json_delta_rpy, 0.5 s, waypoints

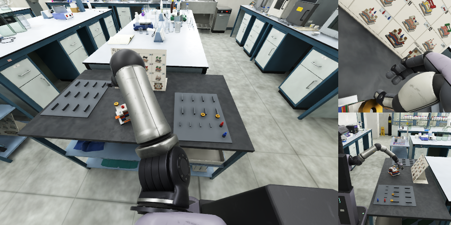R 328 -661 101, 0 0 -100, -26 -97 0, 25, tips 19 24 103, 20 61 106, 5 61 105, -8 33 55. Base. Head -86 49. Camera 57 -82 605, 5 -65 -75, -100 -7 0

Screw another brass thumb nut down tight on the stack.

{"arm": {"position": {"x": 5.3, "y": 27.8, "z": -1.1}, "rotation": {"roll": 0.1, "pitch": 0.1, "yaw": 0.2}, "grip": 0.38, "thumb": {"thumb_x": -10.4, "thumb_y": -7.0, "thumb_z": 0.8}, "index": {"index_x": 0.0, "index_y": -0.1, "index_z": 0.0}, "middle": {"middle_x": 0.0, "middle_y": 0.1, "middle_z": 0.0}, "ring": {"ring_x": 0.0, "ring_y": 0.0, "ring_z": 0.1}}, "base": {"forward": -0.1, "left": 0.1, "turn_left": 0.0}, "head": {"pan": 0.1, "tilt": 0.0}}
